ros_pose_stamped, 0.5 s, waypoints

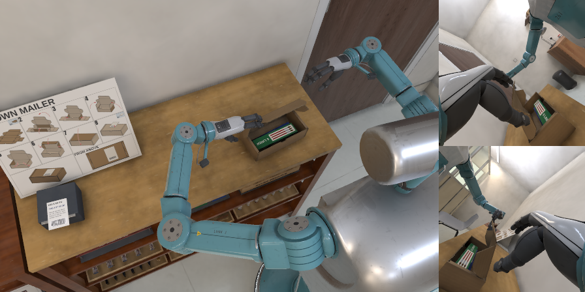R 554 -141 997, -6 72 -69, -1 70 72, 85, tips 15 -3 124, 21 97 125, 4 97 126. L 480 155 984, 7 -66 -75, 11 75 -65, 85, tips 15 3 124, 21 -97 125, 4 -97 125. Base. Camera -40 516 1964, 45 -23 -87, -40 -91 3
right_pose: {position: {x: 0.5539, y: -0.1413, z: 0.9974}, orientation: {x: 0.015, y: -0.920, z: -0.390, w: 0.029}}
right_gripper: {position: 0.0852}
right_thumb: {thumb_x: 0.0152, thumb_y: -0.0034, thumb_z: 0.1244}
right_index: {index_x: 0.0210, index_y: 0.0969, index_z: 0.1252}
right_middle: {middle_x: 0.0041, middle_y: 0.0968, middle_z: 0.1256}
left_pose: {position: {x: 0.4804, y: 0.1547, z: 0.9836}, orientation: {x: 0.038, y: 0.934, z: -0.350, w: 0.051}}
left_gripper: {position: 0.0846}
left_thumb: {thumb_x: 0.0151, thumb_y: 0.0028, thumb_z: 0.1239}
left_index: {index_x: 0.0209, index_y: -0.0965, index_z: 0.1253}
left_middle: {middle_x: 0.0043, middle_y: -0.0971, middle_z: 0.1251}
base: {forward: 0.0000, left: 0.0000, turn_left: 0.000}

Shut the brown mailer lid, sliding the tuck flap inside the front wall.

right_pose: {position: {x: 0.5538, y: -0.1414, z: 0.9983}, orientation: {x: 0.012, y: -0.920, z: -0.390, w: 0.030}}
right_gripper: {position: 0.0858}
right_thumb: {thumb_x: 0.0150, thumb_y: -0.0034, thumb_z: 0.1243}
right_index: {index_x: 0.0210, index_y: 0.0970, index_z: 0.1252}
right_middle: {middle_x: 0.0041, middle_y: 0.0976, middle_z: 0.1257}
left_pose: {position: {x: 0.5157, y: 0.1575, z: 0.9920}, orientation: {x: 0.035, y: 0.935, z: -0.348, w: 0.050}}
left_gripper: {position: 0.0843}
left_thumb: {thumb_x: 0.0159, thumb_y: 0.0022, thumb_z: 0.1247}
left_middle: {middle_x: 0.0038, middle_y: -0.0965, middle_z: 0.1247}
base: {forward: -0.0001, left: 0.0003, turn_left: 0.000}
